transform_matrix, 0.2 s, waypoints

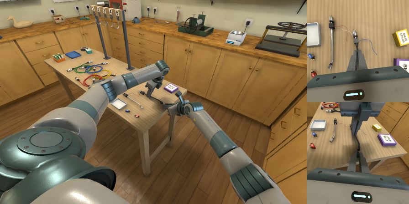R 653 396 819, 26 78 -57, 95 -32 0, 11. L 670 553 816, -2 38 -92, 100 6 0, 6. Camera 121 57 1422, 57 47 -67, 64 -77 0
right matrix: 0.185 0.948 0.260 0.653 0.543 -0.320 0.777 0.396 0.819 -0.002 -0.574 0.819; gripper: 0.011
left matrix: -0.055 0.998 -0.023 0.670 0.923 0.060 0.381 0.553 0.381 0.000 -0.924 0.816; gripper: 0.006

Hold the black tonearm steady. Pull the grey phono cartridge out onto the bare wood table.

right matrix: 0.185 0.948 0.261 0.653 0.543 -0.320 0.776 0.395 0.819 -0.002 -0.574 0.823; gripper: 0.000
left matrix: -0.051 0.998 -0.021 0.671 0.921 0.055 0.385 0.553 0.386 0.001 -0.923 0.816; gripper: 0.000
